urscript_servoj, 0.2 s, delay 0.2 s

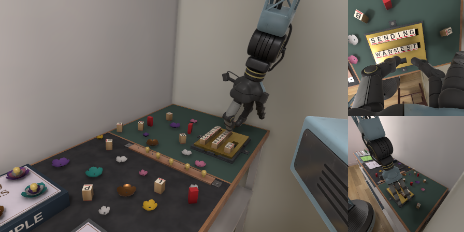R joints -25 39 -8 120 46 11 18, 644 212 88, 21 12 -97, 72 -69 7, 25, tips 0 -25 175, 30 122 159, 0 23 178, -30 123 159. Torso joints 587. Base. Camera -102 374 394, 93 6 -37, 9 -99 6
servoj([-0.4440, 0.6808, -0.1417, 2.0913, 0.8073, 0.1877, 0.3120])
rq_move(213)
set_thumb([0.000, -0.025, 0.175])
set_index([0.030, 0.122, 0.159])
set_middle([0.000, 0.023, 0.178])
set_ring([-0.030, 0.123, 0.159])
set_torso([0.587])
set_base([0.000, 0.000, 0.0000])

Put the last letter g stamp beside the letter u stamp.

servoj([-0.3333, 0.7316, -0.0743, 1.9420, 0.4766, 0.3793, -0.1120])
set_thumb([0.000, -0.026, 0.175])
set_index([0.030, 0.126, 0.156])
set_ring([-0.030, 0.125, 0.157])
set_base([0.000, 0.000, 0.0001])
